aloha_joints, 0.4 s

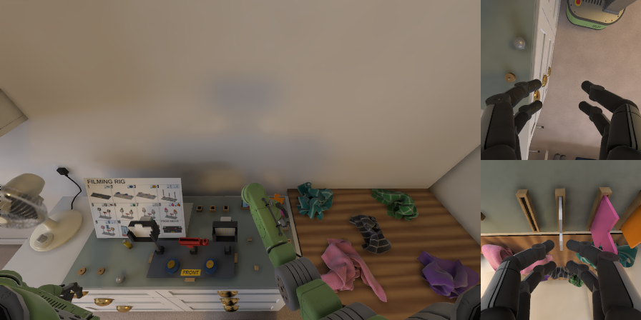R joints -19 11 24 57 100 128 149, 519 -196 106, 0 -59 -81, 100 0 -1, 16, tips 19 -17 146, 18 16 146, -18 16 147, -18 -16 146. L joints 72 5 4 106 114 155 52, 196 549 139, 0 0 -100, -99 -16 0, 59, tips 18 38 146, 18 -37 147, -18 -37 147, -18 37 147. Torso joints 835. Base. Camera 115 2 886, 72 0 -70, 0 -100 0
[1.257, 0.088, 0.076, 1.845, 1.996, 2.699, 0.903, 0.46, 0.018, 0.038, 0.146, 0.018, -0.037, 0.147, -0.018, -0.037, 0.147, -0.018, 0.037, 0.147, -0.326, 0.193, 0.410, 0.994, 1.738, 2.235, 2.593, 0.13, 0.019, -0.017, 0.146, 0.018, 0.016, 0.146, -0.018, 0.016, 0.147, -0.018, -0.016, 0.146, 0.835, 0.000, 0.000, 0.000]

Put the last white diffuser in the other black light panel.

[1.257, 0.089, 0.076, 1.844, 1.996, 2.698, 0.903, 0.46, 0.018, 0.038, 0.146, 0.018, -0.037, 0.147, -0.018, -0.038, 0.147, -0.018, 0.038, 0.147, -0.315, 0.195, 0.392, 0.996, 1.760, 2.201, 2.613, 0.04, 0.019, -0.010, 0.146, 0.018, 0.010, 0.146, -0.018, 0.008, 0.147, -0.018, -0.009, 0.146, 0.835, 0.000, 0.000, 0.000]
